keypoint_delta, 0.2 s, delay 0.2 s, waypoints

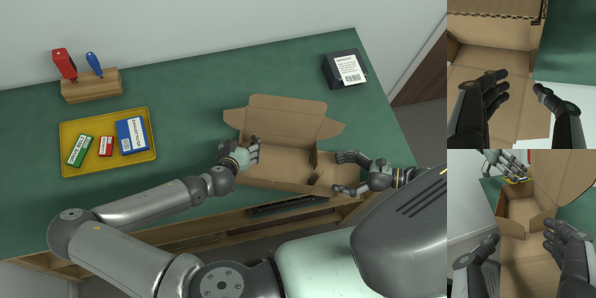R 350 1110 421, -92 33 23, 24 0 97, 76, tips 0 -48 145, 23 45 147, 0 46 147, -23 46 147. L 58 1067 498, 29 62 73, -95 13 27, 40, tips 0 29 145, 23 -32 147, 0 -29 147, -23 -29 147. Base. Camera 2004, 0 91 41, 100 0 0

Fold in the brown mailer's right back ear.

R501500500500499505498499496t500500500i500500500m500500500r500500500 L515472517488557464572495448t500526500i500474500m500475500r500475500 B500500500
